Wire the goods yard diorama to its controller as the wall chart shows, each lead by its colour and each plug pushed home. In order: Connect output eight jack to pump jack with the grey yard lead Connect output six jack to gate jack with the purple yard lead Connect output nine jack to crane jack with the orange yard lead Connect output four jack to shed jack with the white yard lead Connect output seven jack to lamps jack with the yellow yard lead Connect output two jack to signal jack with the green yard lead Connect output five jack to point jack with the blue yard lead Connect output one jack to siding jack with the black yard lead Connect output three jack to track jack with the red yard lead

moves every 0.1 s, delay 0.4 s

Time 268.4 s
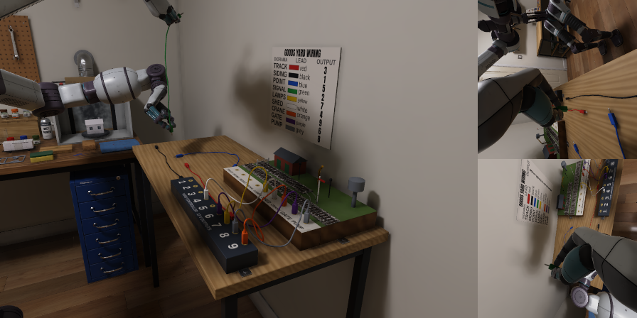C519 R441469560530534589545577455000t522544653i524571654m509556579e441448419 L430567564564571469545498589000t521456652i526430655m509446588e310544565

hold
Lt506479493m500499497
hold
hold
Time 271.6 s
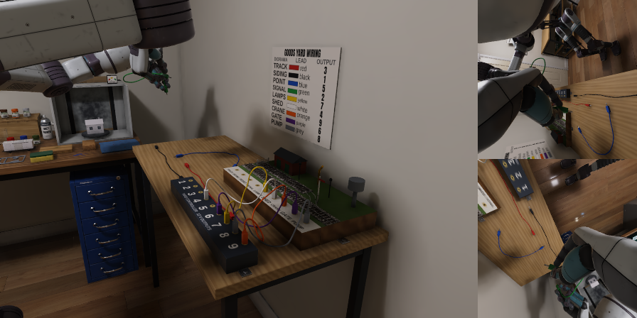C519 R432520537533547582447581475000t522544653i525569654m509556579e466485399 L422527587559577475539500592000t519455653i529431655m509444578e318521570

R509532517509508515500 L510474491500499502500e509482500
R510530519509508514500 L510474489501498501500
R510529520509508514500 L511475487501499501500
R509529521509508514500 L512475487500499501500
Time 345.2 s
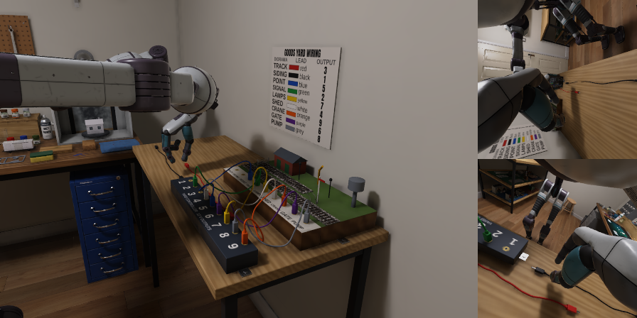C519 R446587520503600492409499458009t522537653i523579655m508554593e446515434 L431550595564575482527500596017t522469653i523416655m509445593e324537566

R503509493500499500500
R506519488500497500500
R507523487500497500500
R506520491500498500500e502517492
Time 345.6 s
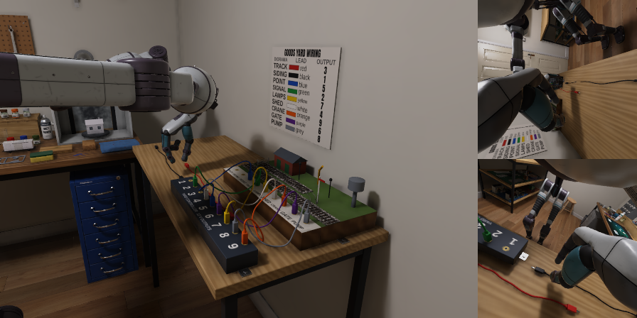C519 R446587520503600492409500458009t522537653i523579655m508554593e446515434 L431550595564575482527500596017t522469653i523416655m509445593e324537566

R503517494e500516495
R501514497500499500500
R501511499
R500510500
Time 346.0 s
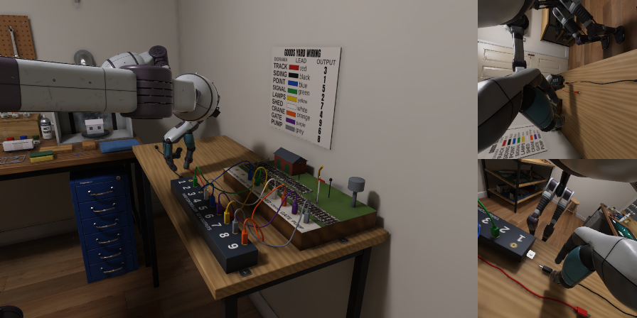C519 R448596515504600492411500455009t522537653i523579655m508554593e448521430 L431550595564575482527500596017t522469653i523416655m509445593e324537566

R499508500
R499506500
R500505500
Rt500501500i500499500
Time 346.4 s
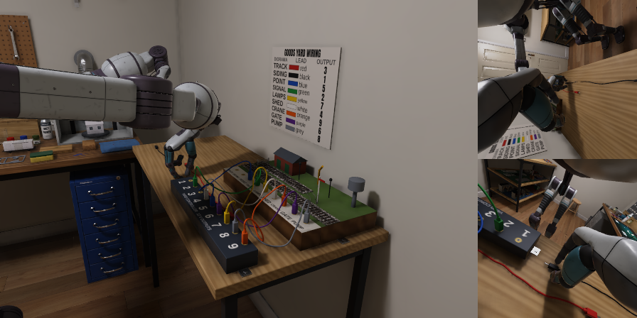C519 R449601515504600492411500454009t522537653i523579655m508554593e447525430 L431550595564575482527500596017t522469653i523416655m509445593e324537566

Rt499505500i500497500
hold
Ri500496500
Rt500506500i501495500
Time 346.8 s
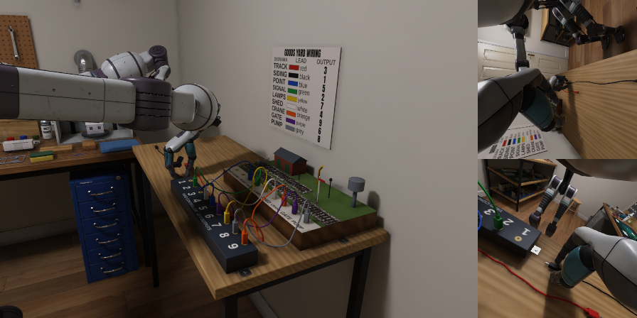C519 R448601515504600492411500454009t522537653i523579655m508554593e447525431 L431550595564575482527500596017t522469653i523416655m509445593e324537566

hold
Rt500507499i501495500
Rt500508499i501495500
Rt499508499i500495500
Ri500495500
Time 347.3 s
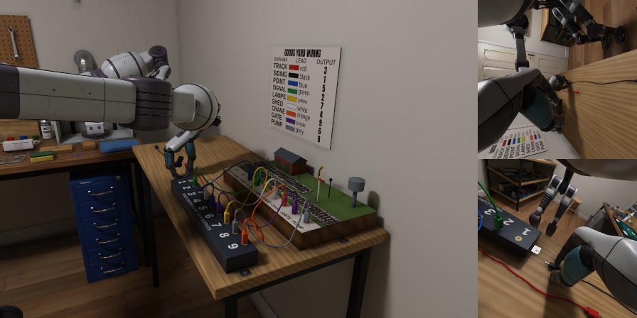C519 R449601515504600493411501454006t522539654i524576655m508554593e447525430 L431550595564575482527500596017t522469653i523416655m509445593e324537566

Rt500505498i500497499
Rt501511496i502492497m500500497
Rt501516495i502488495m500499496
Rt501517495i502486495
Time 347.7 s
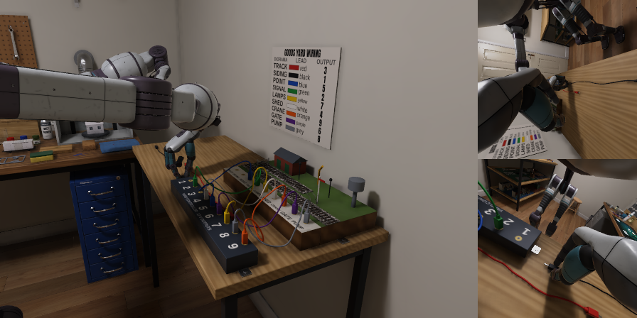C519 R449601515505600493411501454001t522542654i524571655m508554593e447525430 L431550595564575482527500596017t522469653i523416655m509445593e324537566

Rm500500496
Rm500500496
Rm500500496
Rm500500496
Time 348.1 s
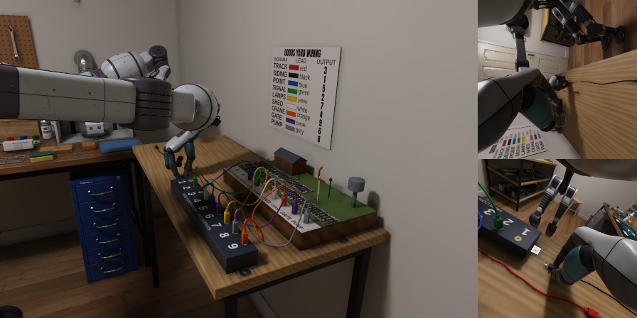C519 R448601515504600492411500454000t522543653i525570655m508554590e447525431 L431550595564575482527500596017t522469653i523416655m509445593e324537566

hold
R500504500t502515495m500500496
R500498500
R500491500m500501497
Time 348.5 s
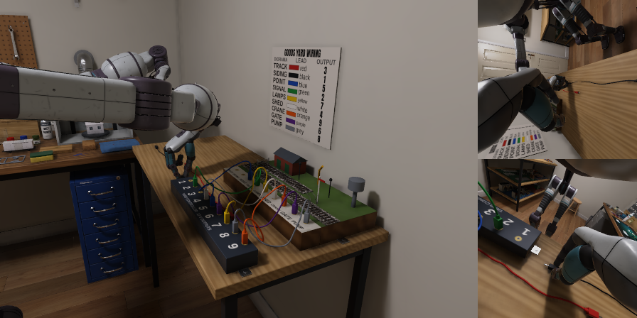C519 R449601515504600492411500454000t521543653i524570655m508554585e447525431 L431550595564575482527500596017t522469653i523416655m509445593e324537566

R501481500
R501475499501499499500
R504470496503495495500m500501498e513476489
R508467494506490491500e517469483
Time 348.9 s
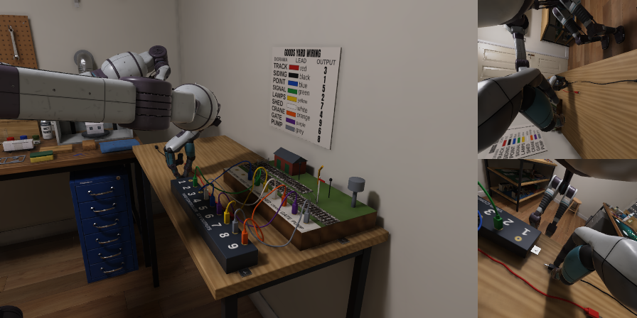C519 R448600515504600492411500454000t521544653i524570655m508554581e447524430 L431550595564575482527500596017t522469653i523416655m509445593e324537566

R512465493508487490500e518467480
R514466492508486489500e516469480
R515468491507486489500e514470480
R516468491507487489500e513469479
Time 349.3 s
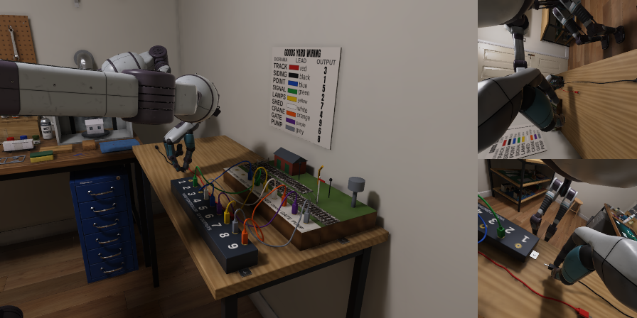C519 R450589514510599496414506449000t521544653i524570655m508556579e453515425 L431550595564575482527500596017t522469653i523416655m509445593e324537566

R516469491507487489500
R517469491508487489500
R517469491508487489500
R517469490507486489500
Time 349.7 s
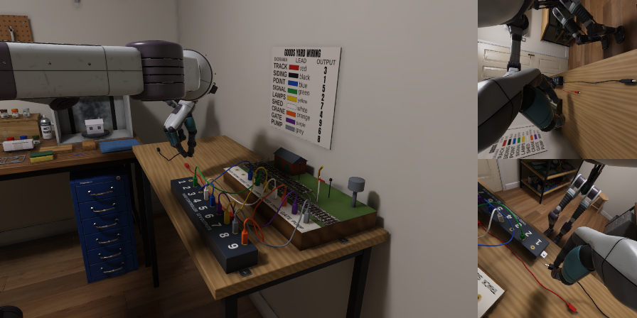C519 R457575511525596511429526435000t521544653i524570655m508556578e459502416 L431550595564575482527500596017t522469653i523416655m509445593e324537566

R516469490507486489500e508472474 L500498500
R517469491507487489500 L500496500
R517469491508487488500 L500492500
R517470491508487488500 L500490500500501500500
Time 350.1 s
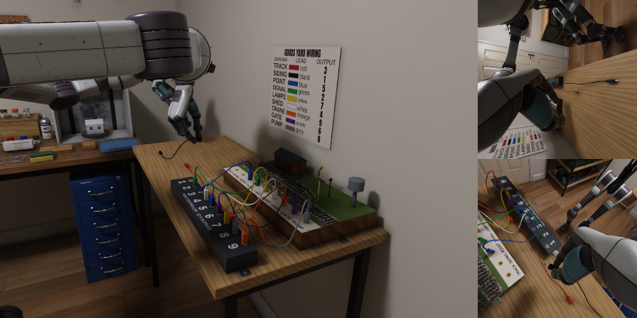C519 R465561508537589528448545427000t521544653i524570655m508556578e464491405 L431550595564575482527500596017t522469653i523416655m509445593e324537566

R515468495508487489500 L500488499
R511467500507487489500e502480477 L499489498e499492504
R503469509507486488500e499481485 L497491496e492492504
R496472517508486488500e498485492 L494493494e488493504
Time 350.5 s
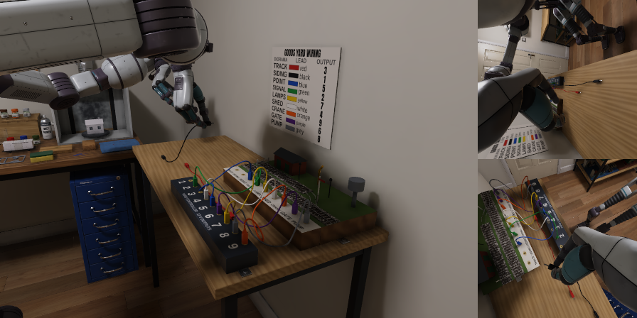C519 R472548505543577546473560425000t521544653i524570655m508556578e467481392 L431548595564575482528500596017t522469653i523416655m509445593e325535567

R488479524508487489500e497490500 L493496492e487498502
R484485526508487489500e497493504 L493499491499501500500e488500501
R482490528508487488500 L493501491
R482491528508486488500 L493501491
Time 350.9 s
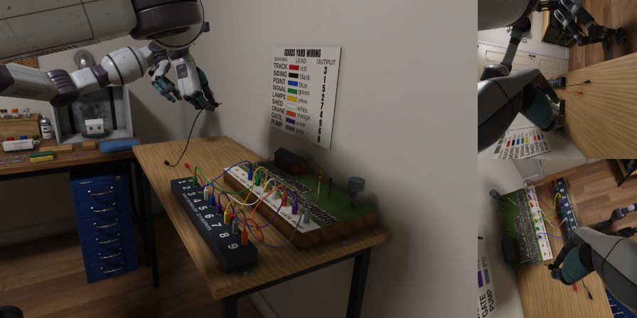C519 R476534507544564563499571429000t521544653i524570655m508556578e468474386 L430543594564575481528500596017t522469653i523416655m509445593e322533568

R481491528508486489500 L493501491
R481490528508487489500 L492502491500501500500
R478489533506491492500 L492502489
R475488538504494495500e488495531 L491504488
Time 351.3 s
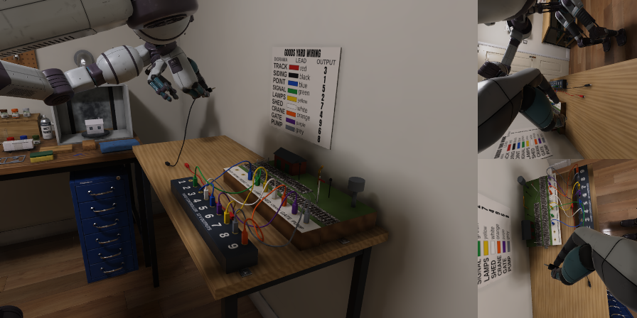C519 R469526520540549578524576440000t521544653i524570655m508556578e466472389 L427543590564575481529500596017t522469653i523416655m509445593e317533568

R472486543e483493539 L490505488
R470483544e479492543 L489505488499501499500
R471478542e477490541 L489505487
R474472538e476488537 L489504487
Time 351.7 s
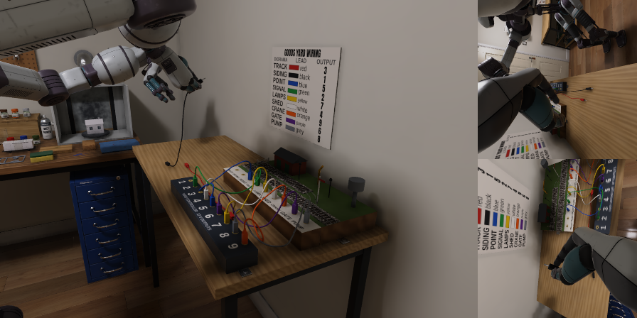C519 R460521533532536588543577453000t521544653i524570655m508556578e463471397 L424544585563575481530500596017t522469653i523416655m509445593e311534568

R480463530e477483528 L490505485500501500500
R485455521e480479518 L490504486
R492448511e485477507 L490504486499501500500
R497446504e488476500 L489504486499501500500
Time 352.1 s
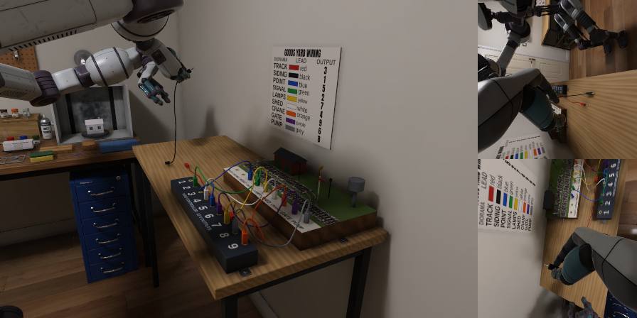C519 R447513551530535589545577454000t521544653i524570655m508556578e453466415 L420546580564574480530500595017t522469653i523416655m509445593e302533568

R499449501501500500500e490478498 L491505487
R500453500t503514496e491481498 L492504489500501500500
R501461500e492484498 L493504490
R501470501e493488499 L494504492499501500500
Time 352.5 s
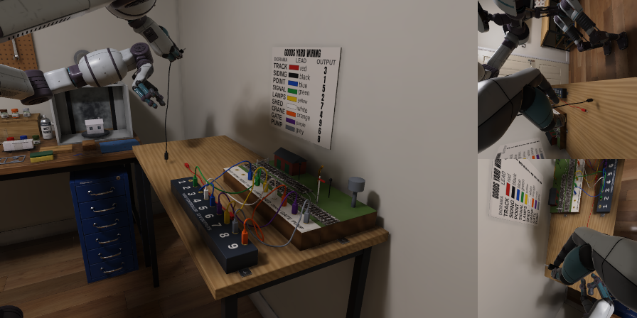C519 R442493559531535589545577454000t521544653i524570655m508556578e446457420 L416548574564574479531500595017t522469653i523416655m509445593e295532568

R500483501
L499500499
R500500500
hold
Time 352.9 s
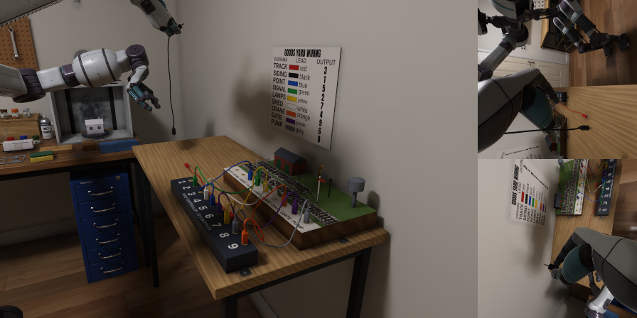C519 R442475559531535589545577455000t521544653i524570655m508556578e442450419 L412550569563574479532500595017t522469653i523416655m509445593e290530567

hold
hold
hold
hold
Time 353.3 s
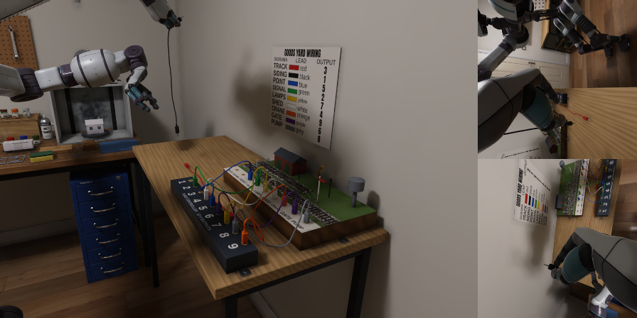C519 R442472559531534589545577455000t521544653i524570655m508556578e442449419 L412550568563574478532500595017t522469653i523416655m509445593e290530567

R500500500
hold
hold
hold
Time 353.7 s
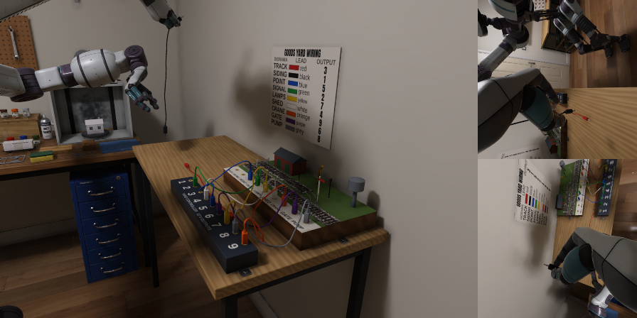C519 R442472559531534589545577455000t521544653i524570655m508556578e442449419 L412550568563574478532500595017t522469653i523416655m509445593e290530567

hold
hold
hold
hold
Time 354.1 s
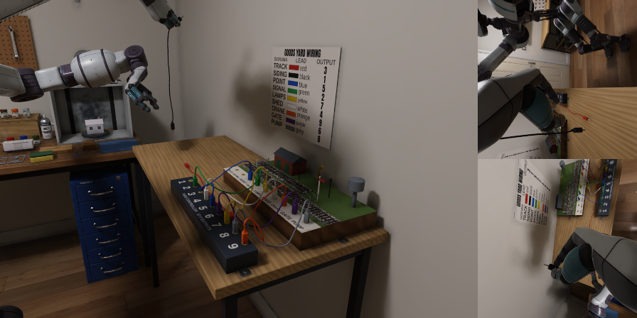C519 R442472559531534589545577455000t521544653i524570655m508556578e442449419 L412550568563574478532500595017t522469653i523416655m509445593e290530567

hold
hold
hold
hold
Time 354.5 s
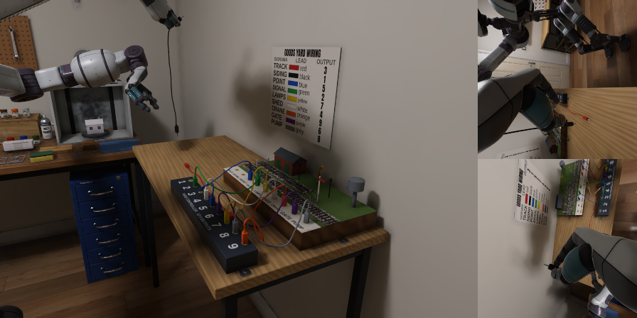C519 R442472559531534589545577455000t521544653i524570655m508556578e442449419 L412550568563574478532500595017t522469653i523416655m509445593e290530567

hold
hold
hold
hold
